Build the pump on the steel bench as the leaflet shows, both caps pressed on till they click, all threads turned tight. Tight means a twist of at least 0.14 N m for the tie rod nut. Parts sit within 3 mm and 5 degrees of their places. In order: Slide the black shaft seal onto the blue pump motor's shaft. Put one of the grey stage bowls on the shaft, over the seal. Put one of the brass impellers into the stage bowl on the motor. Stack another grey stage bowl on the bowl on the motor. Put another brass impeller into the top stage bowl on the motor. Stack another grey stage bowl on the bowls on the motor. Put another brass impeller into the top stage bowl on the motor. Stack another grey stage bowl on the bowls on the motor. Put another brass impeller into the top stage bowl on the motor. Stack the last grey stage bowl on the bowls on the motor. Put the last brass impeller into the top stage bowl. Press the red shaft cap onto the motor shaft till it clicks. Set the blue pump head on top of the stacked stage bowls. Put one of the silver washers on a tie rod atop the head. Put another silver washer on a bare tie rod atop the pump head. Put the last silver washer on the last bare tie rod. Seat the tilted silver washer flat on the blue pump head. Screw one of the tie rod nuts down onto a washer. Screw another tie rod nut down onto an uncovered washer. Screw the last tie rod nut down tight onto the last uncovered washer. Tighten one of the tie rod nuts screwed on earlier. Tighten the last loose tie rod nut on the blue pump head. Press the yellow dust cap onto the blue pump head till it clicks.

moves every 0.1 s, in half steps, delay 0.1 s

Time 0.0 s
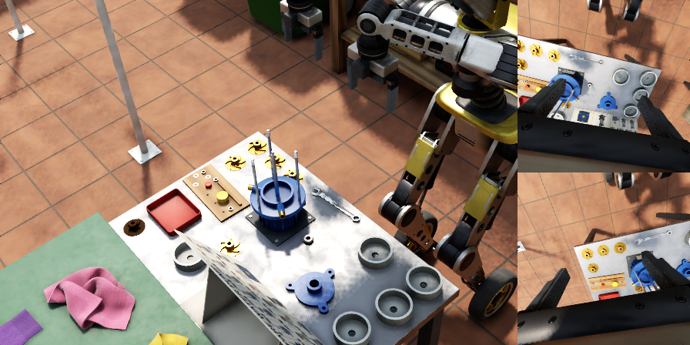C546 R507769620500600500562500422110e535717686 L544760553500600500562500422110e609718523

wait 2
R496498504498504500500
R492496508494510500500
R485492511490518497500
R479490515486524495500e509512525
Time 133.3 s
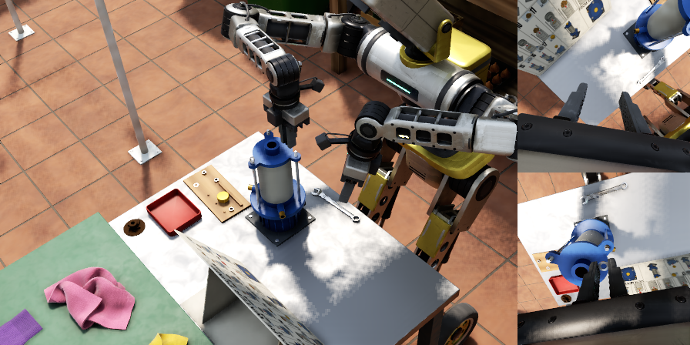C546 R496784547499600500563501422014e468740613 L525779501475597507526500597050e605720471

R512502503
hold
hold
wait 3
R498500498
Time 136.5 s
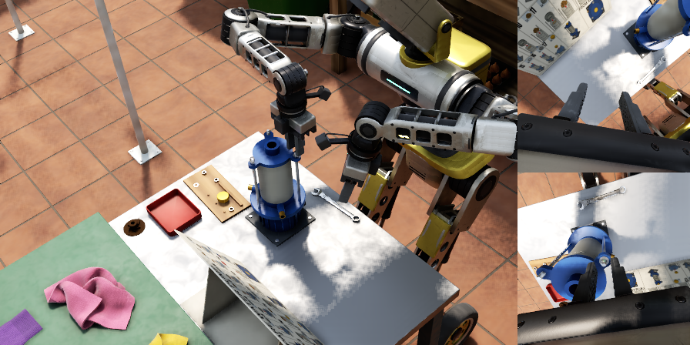C546 R498790547500600500562500421022e468743612 L525779501475597507526500597050e605720471

R465460516500540500500e504478530
R449474523500558500500e502488538
R436482528500572500500e501494544
R426490534500580500500e501500550
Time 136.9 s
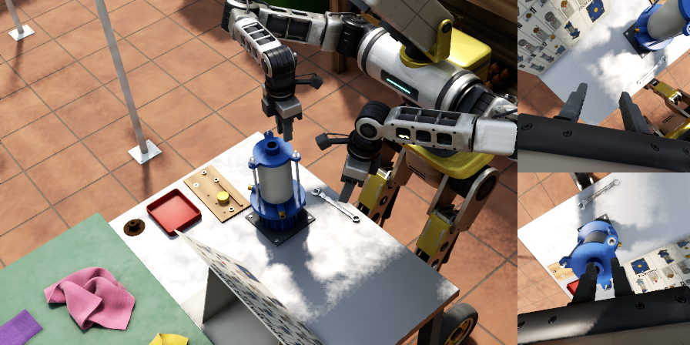C546 R491780550500600500537500407022e469738618 L525779501475597507526500597050e605720471

R422500539500582500500e501508552
R419514545500578500500e501514554
R415528549500574500500e503518556
R415540551500570500500e503526554
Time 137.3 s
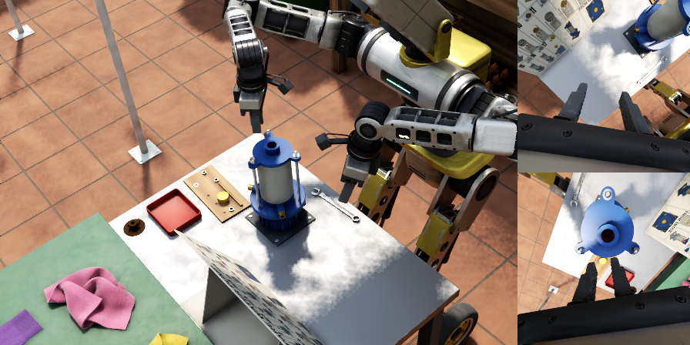C546 R474780559500600500478500403022e469740629 L525779501475597507526500597050e605720471

R417548553500566500500
R421554551502564500500
R425560550502562502500
R427568546500560502500
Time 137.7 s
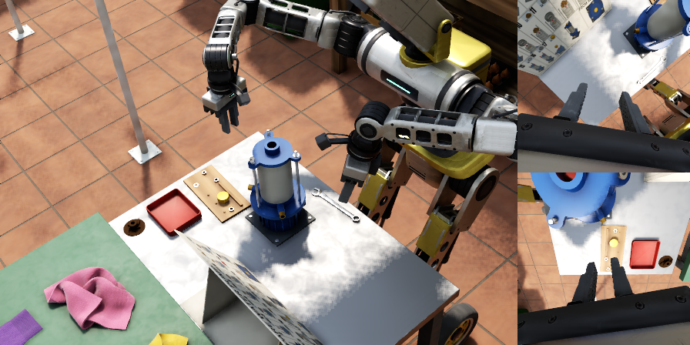C546 R456790570501600500432500426022e470746640 L525779501475597507526500597050e605720471

R432574540500560500500
R438582534500558500500
R444588531500554502500
R450592527500552502500e498524502
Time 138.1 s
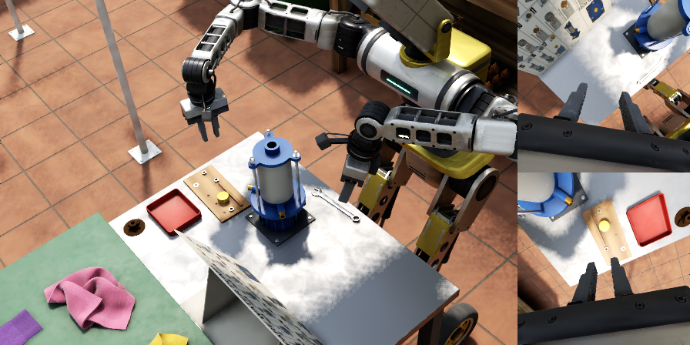C546 R441806579501600500407501464022e470753645 L525779501475597507526500597050e605720471

R457596521500550502500e494522492
R461600516500548500500
R463602514498546500500
R465598514498544502500
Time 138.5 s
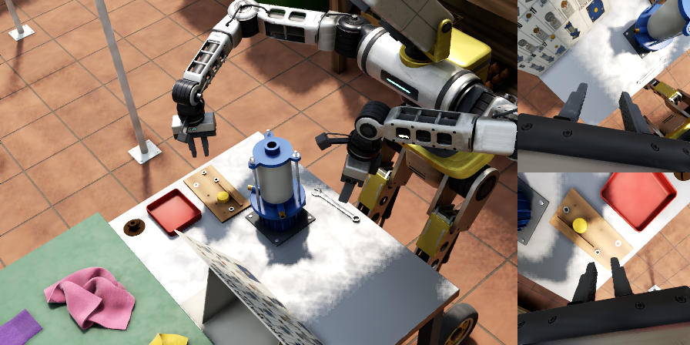C546 R431827585501600501400501502022e469759644 L525779501475597507526500597050e605720471

R467588512500540502500
R473572508500532502500
R484550505500522500500
R492528504500512500500
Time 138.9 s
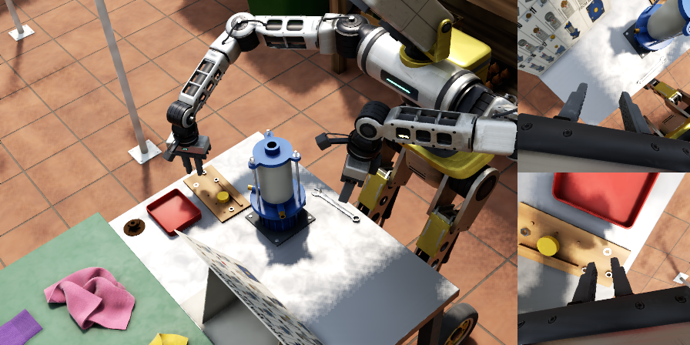C546 R424847588500600500405500531022e468766639 L525779501475597507526500597050e605720471

R496510502500506502500
hold
hold
hold
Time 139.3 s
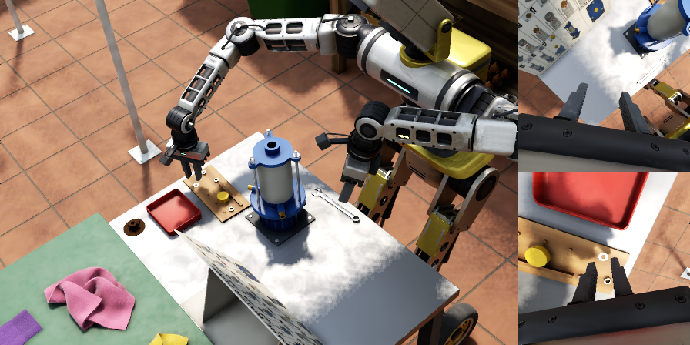C546 R423850588500600500407500537022e467768638 L525779501475597507526500597050e605720471

hold
R500516500
R500530500
R502534500
R502528500
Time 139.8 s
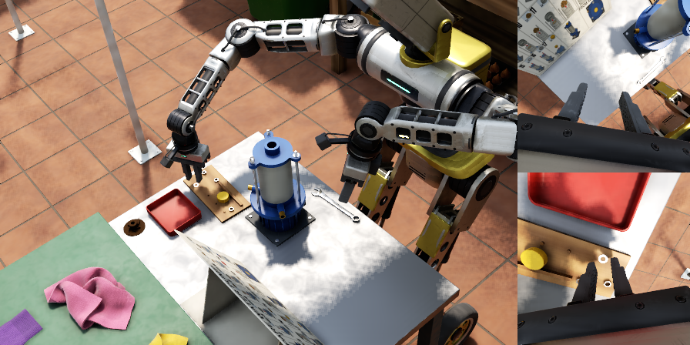C546 R423854588500600500407500537022e467769637 L525779501475597507526500597050e605720471

R500522500
R500516500
R500508498
R500502500500500500497
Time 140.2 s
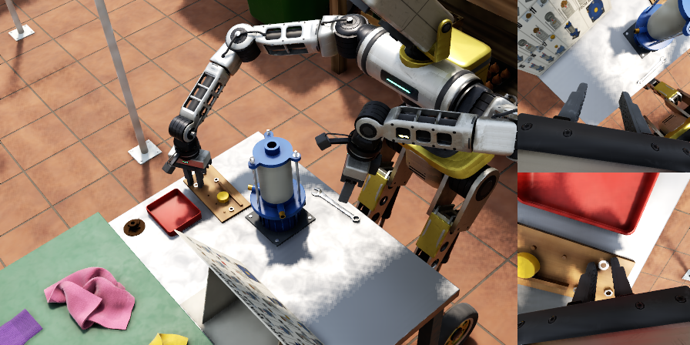C546 R423859588500600500407500537022e467772635 L525779501475597507526500597050e605720471

hold
R500502500500500500497
hold
R500502500500500500497
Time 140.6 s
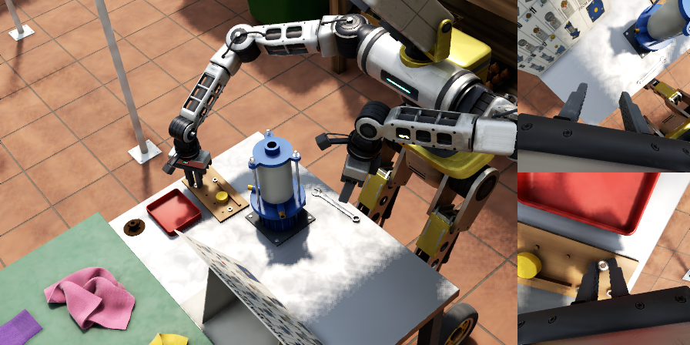C546 R423859588500600500407500537016e467772635 L525779501475597507526500597050e605720471

hold
R500502500500500500497
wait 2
R500502500500500500497
R500498500
R500484500
R498464500
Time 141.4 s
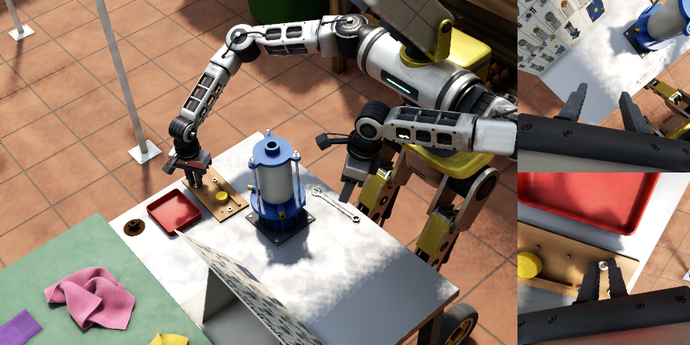C546 R423859588500600500407500537014e467772635 L525779501475597507526500597050e605720471

R498436498500504500500
R498414496500508500500e501460518
R493400488500516500500e500454508
R491396481500526500500
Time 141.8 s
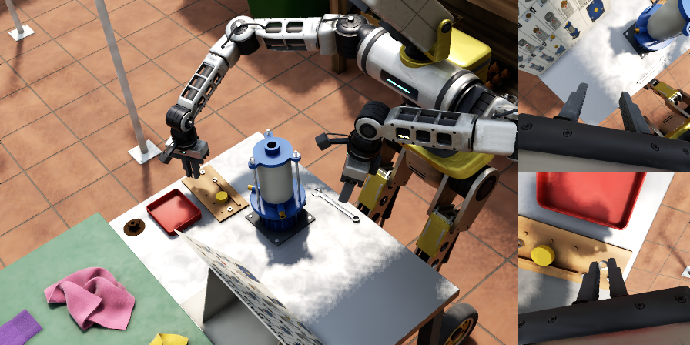C546 R423846587500600500408500540014e468766639 L525780501475597507526500597050e605720471

R489394475500534498500
R489396475500540498500
R496394474500544500500
R506396472500548500500
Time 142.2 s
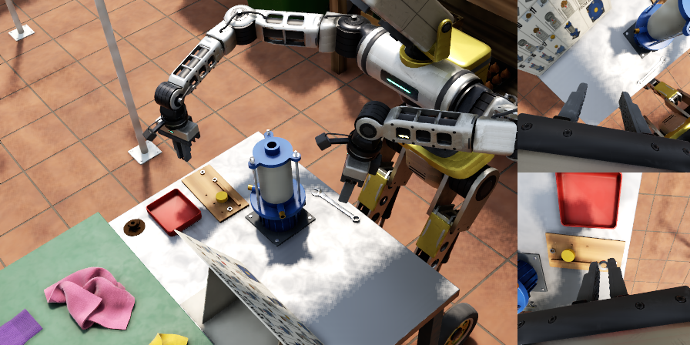C546 R421823583500600500420500561014e467758637 L525779501475597507526500597050e605720471

R522400471500554500500
R538406472500562500500
R556412471500568500500e506460498
R570422474500570498500e508462502
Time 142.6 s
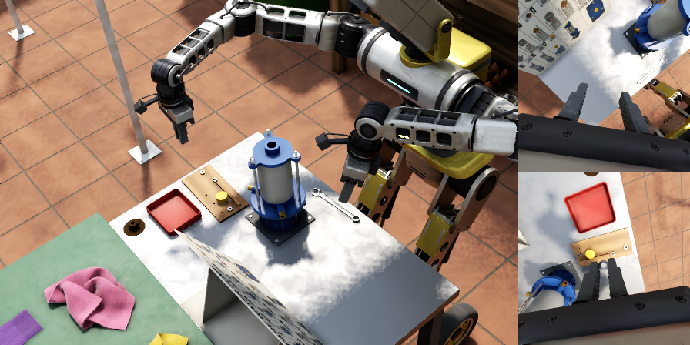C546 R425801577499600499451500587014e468750635 L525780501475597507526500597050e605720471

R582434477500568498500e510466509
R589446479500564498500
R597462482500556498500
R603476486500548498500
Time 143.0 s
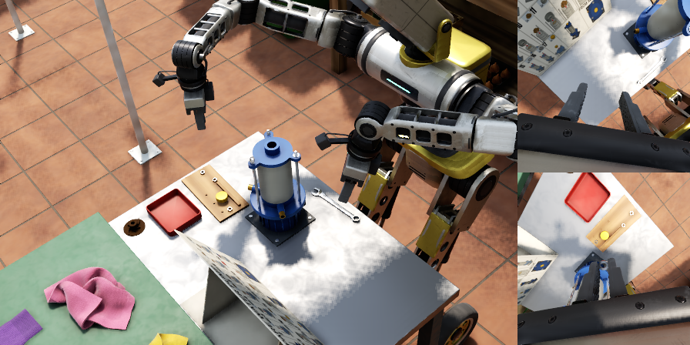C546 R442786571499600500500500600014e470742637 L525779501475597507526500597050e605720471

R607488490500538498500
R609500492500528498500
R605508494500520498500
R594514498500514498500e506486502
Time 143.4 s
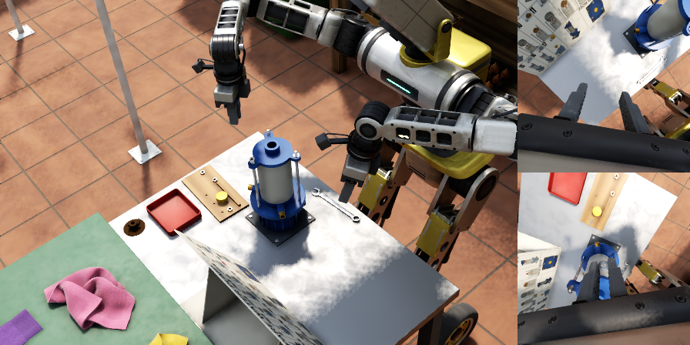C546 R465782569499600500529500596014e471739640 L525779501475597507526500597050e605720471

R570512498500510498500e504488498
R546508499500506498500
R522504499
R508502498
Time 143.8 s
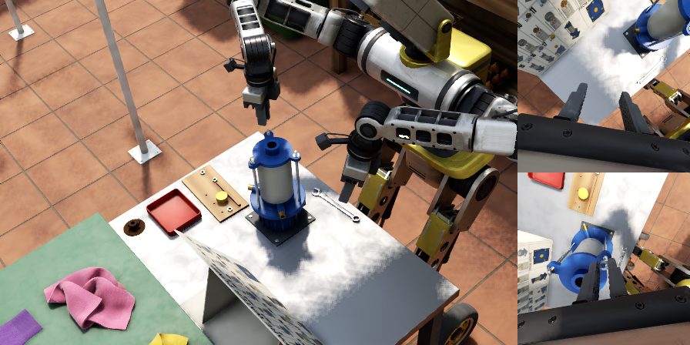C546 R481784568499600500537500593014e472737639 L525779501475597507526500597050e605720471

hold
hold
R500516498
R502530498
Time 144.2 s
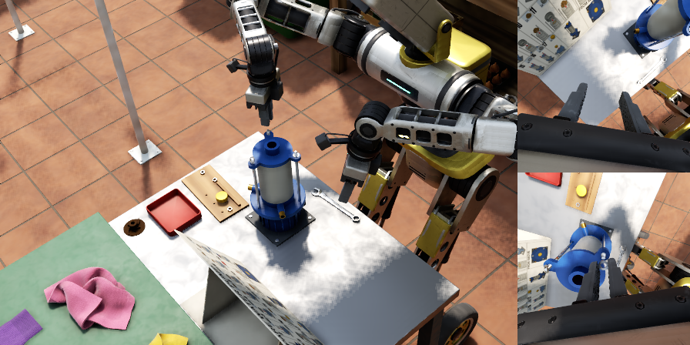C546 R482785568500600500537500593014e472737639 L525779501475597507526500597050e605720471

R502534498
R500528500
R500522500
R500518500
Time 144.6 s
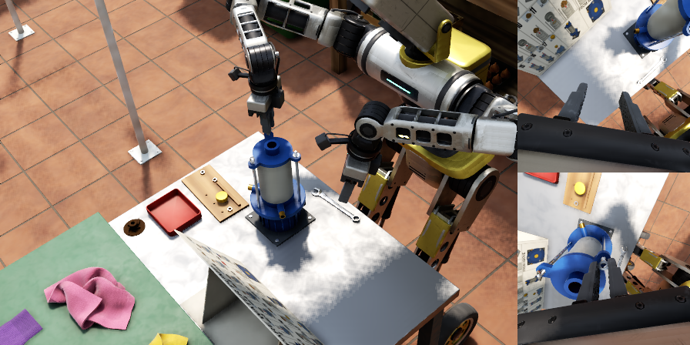C546 R482790568500600500536500593014e471740639 L525779501475597507526500597050e605720471

R500518500
R500516500
hold
hold
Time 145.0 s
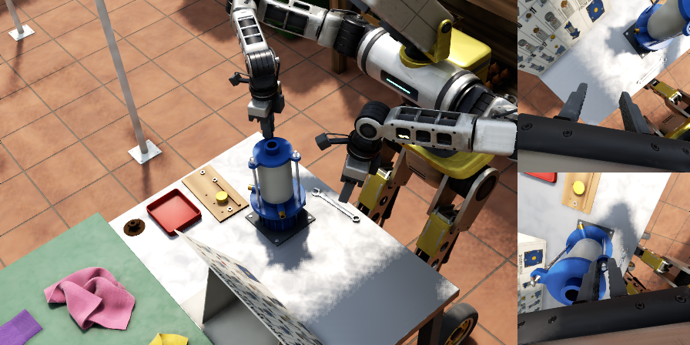C546 R482795568500600500536500593014e471741639 L525779501475597507526500597050e605720471

hold
R500500500500500500510
R500500500500500500508
hold
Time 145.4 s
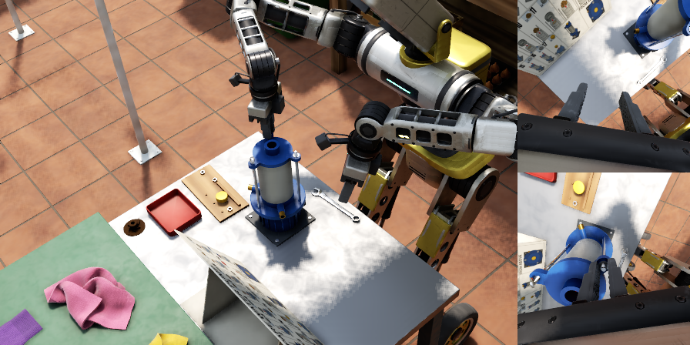C546 R482795568500600500536500593017e471741639 L525779501475597507526500597050e605720471

hold
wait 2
R500492500
R500478500
R500460498500498500500
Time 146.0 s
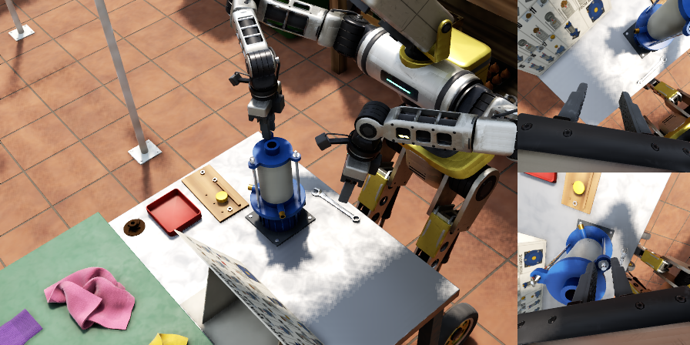C546 R482794568500600500536500593022e471741639 L525779501475597507526500597050e605720471

R498442496500492500500
R497440490500478498500
R493452482500458498500
R490470471500442496500e498486472
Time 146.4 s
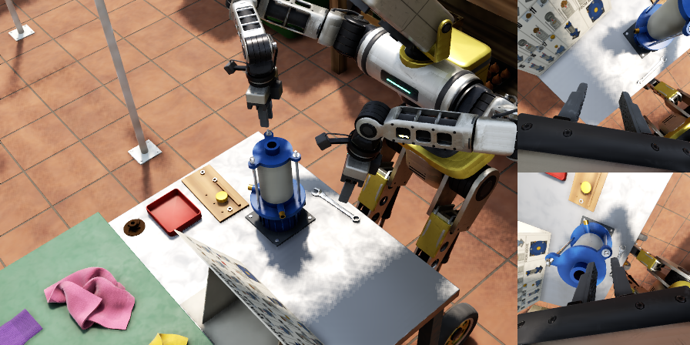C546 R481782566501600500525500597022e471737638 L525779501475597507526500597050e605720471

R484482461500432494500
R479496447500430492500
R472512430501430490500
R470524428503436488500
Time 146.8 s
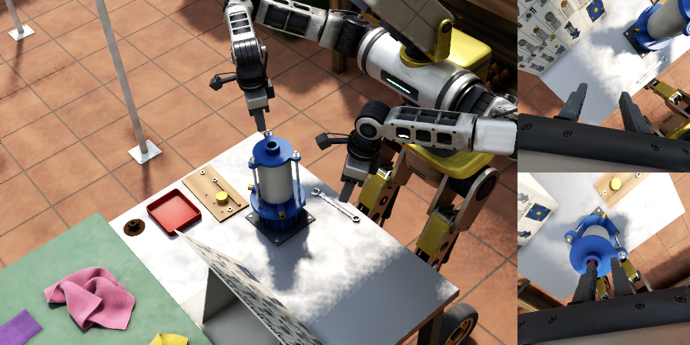C546 R477779556506600502475500597022e470736628 L525779501475597507526500597050e605720471

R474530438507446486500
R481528453507458488500
R488520469504472492500
R493512484502484498500
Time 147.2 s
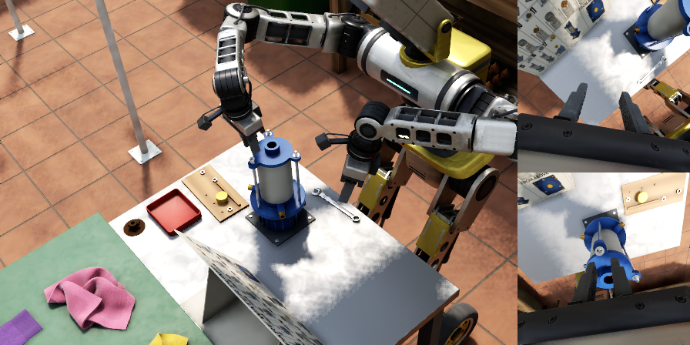C546 R472785544513599510441500581022e469740611 L525780501475597507526500597050e605720471

R496506496500494500500
R500502500
hold
hold
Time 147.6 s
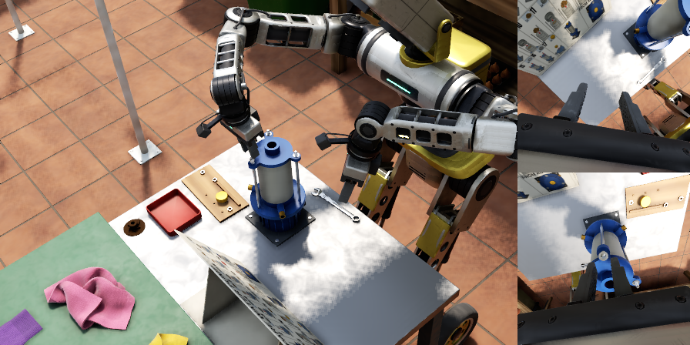C546 R472786543514598511438500578022e469741608 L525779501475597507526500597050e605720471

R498512500500502500500
R498524500500504500500
R500526500
R500520500
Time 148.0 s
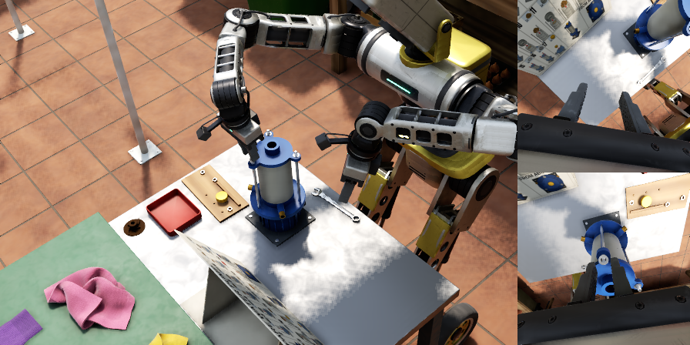C546 R472789543514598511439500579022e468742609 L525779501475597507526500597050e605720471

R500516500
R500514500
hold
hold
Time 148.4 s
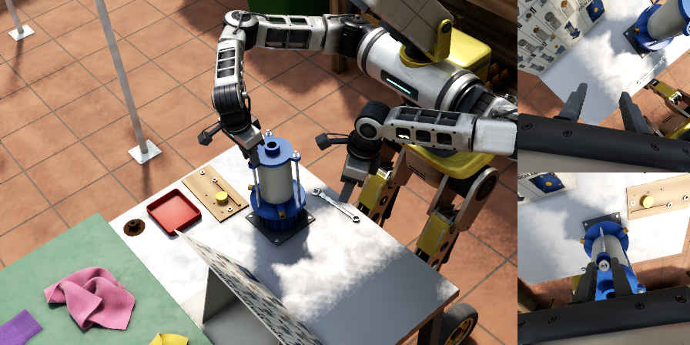C546 R472793543514598511439500579022e468744609 L525779501475597507526500597050e605720471

R500500500500500500497
hold
R500500500500500500497
R500500500500500500497
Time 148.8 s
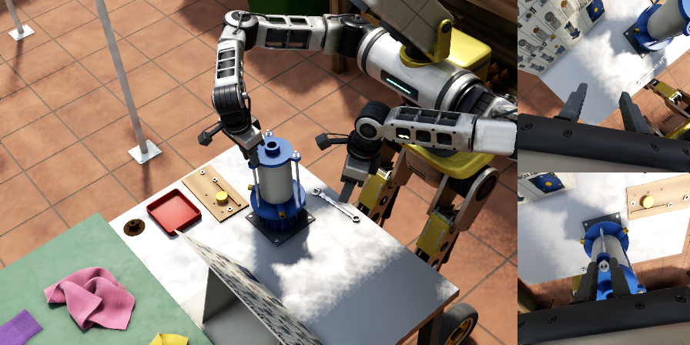C546 R472793543514598511439500579017e468744609 L525779501475597507526500597050e605720471

R500500500500500500497
R500500500500500500497
R500500500500500500497
R500500500500500500497
R500500500500500500497
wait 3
R500500500498500502500
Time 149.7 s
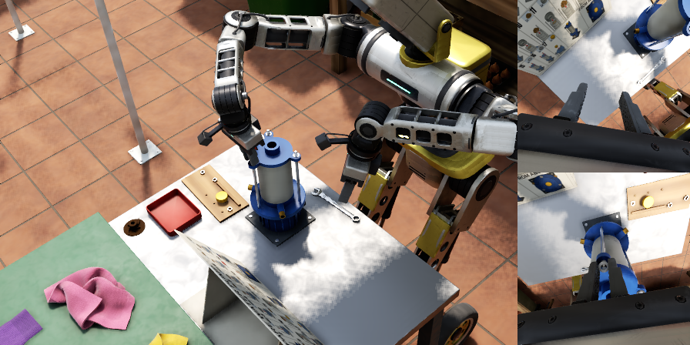C546 R472793543514598511439500579015e468744609 L525779501475597507526500597050e605720471

R500500500493500510500
R500498500487500517500
R500498500481500523500e500486536
R500496500478500527500
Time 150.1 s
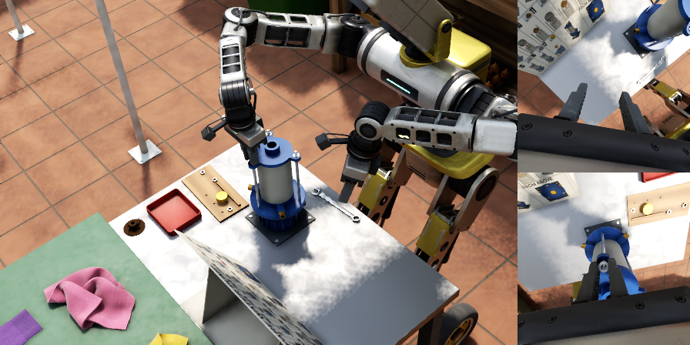C546 R471793543505600504439500579015e468743612 L525779501475597507526500597050e605720471

R498496500478500527500
R498496500480500527500
R498498500480500527500
R500498500478500527500
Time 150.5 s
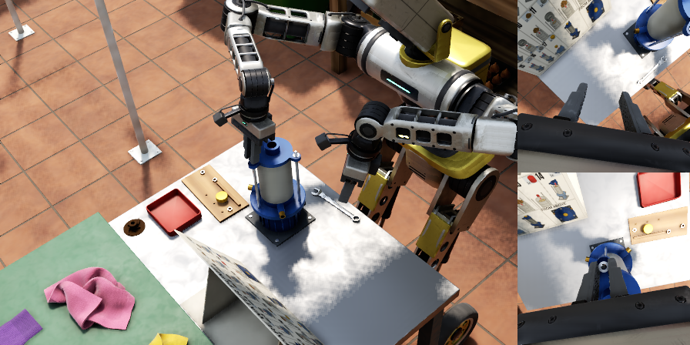C546 R471792543484598488439500579015e468741620 L525779501475597507526500597050e605720471

R500500500478500527500
R500498500478500527500
R502498500481500525500
R502498500485500521500
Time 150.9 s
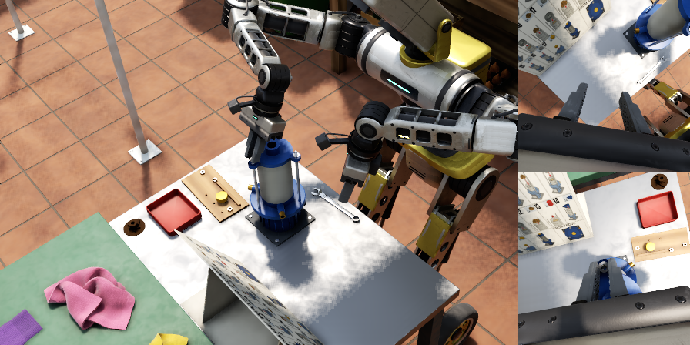C546 R471791543465589473439500579015e468741626 L525779501475597507526500597050e605720471

R500498500491500512500
hold
hold
R500504500500500500500
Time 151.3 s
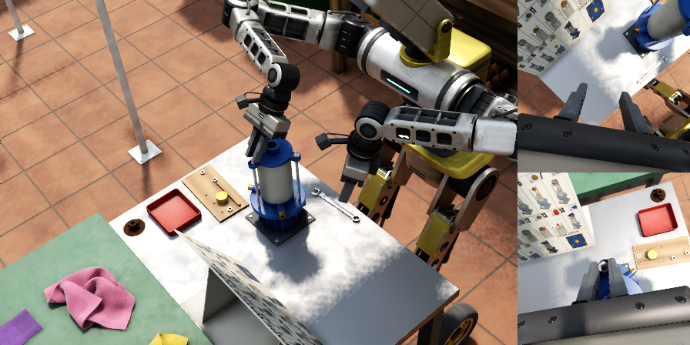C546 R471791543458585468439500579015e468742628 L525779501475597507526500597050e605720471

R498508500
R498512500
R500510500e502496498
R500506500
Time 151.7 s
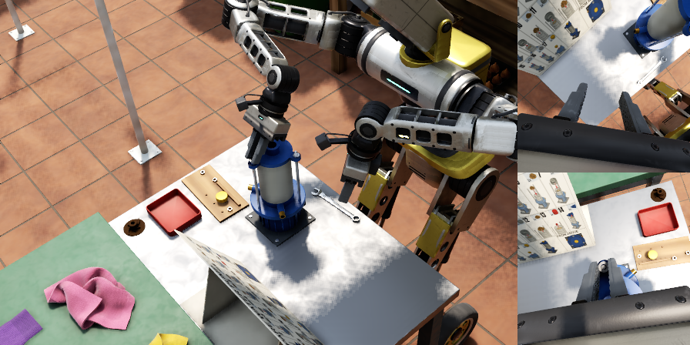C546 R471793543458585468439500579015e468742628 L525779501475597507526500597050e605720471

hold
R500500500
hold
R500500500500500500507
hold
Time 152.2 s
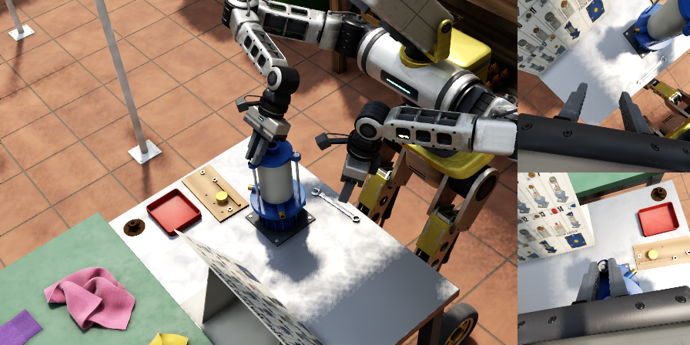C546 R471793543458585468439500579015e468742628 L525779501475597507526500597050e605720471

hold
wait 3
R500498500
R502482500
R502464502500500500496
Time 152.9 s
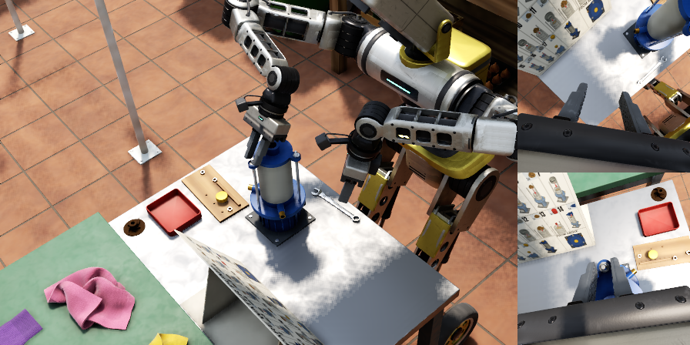C546 R471793543458585468439500579022e468742628 L525779501475597507526500597050e605720471

R500446506502498500500
R495436512502492498500
R484444525506480494500
R474462541511468491500
